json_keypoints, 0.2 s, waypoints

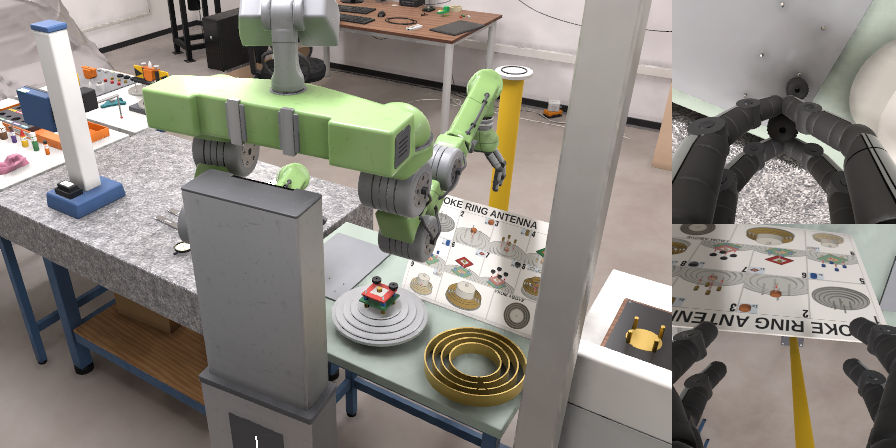R 590 -213 345, 0 0 -100, 0 100 0, 100, tips 18 -58 146, 18 58 147, -18 58 147, -18 -58 147. L 405 240 83, 1 0 -100, -95 -31 -1, 0, tips 18 4 147, 18 -7 147, -18 -6 147, -18 6 147. Base. Camera -971 -641 1139, 76 41 -50, 47 -88 -2
{"right": {"points": [590.0, -213.1, 464.5, 589.7, -273.2, 344.6, 589.7, -153.3, 344.4], "thumb": [18.4, -58.1, 146.4], "index": [18.4, 57.9, 146.9], "middle": [-18.4, 57.9, 146.9], "ring": [-18.4, -57.9, 146.9]}, "left": {"points": [404.4, 239.2, 203.4, 395.7, 236.5, 83.3, 414.7, 242.6, 83.5], "thumb": [18.4, 4.2, 146.6], "index": [18.4, -7.4, 146.7], "middle": [-18.4, -5.7, 146.6], "ring": [-18.4, 5.7, 146.7]}, "base": [0.0, 0.0, 0.000]}

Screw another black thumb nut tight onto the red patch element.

{"right": {"points": [589.8, -213.5, 464.5, 589.7, -273.8, 344.6, 589.7, -153.4, 344.5], "thumb": [18.4, -58.3, 147.1], "index": [18.4, 58.2, 146.9], "middle": [-18.4, 58.2, 146.9], "ring": [-18.4, -57.5, 146.9]}, "left": {"points": [404.5, 193.1, 230.9, 395.3, 188.8, 110.9, 413.6, 196.9, 110.9], "thumb": [18.3, -3.3, 143.1], "index": [18.4, 3.2, 142.1], "middle": [-18.4, 5.3, 141.3], "ring": [-18.4, -5.4, 141.4]}, "base": [0.0, -0.2, 0.000]}
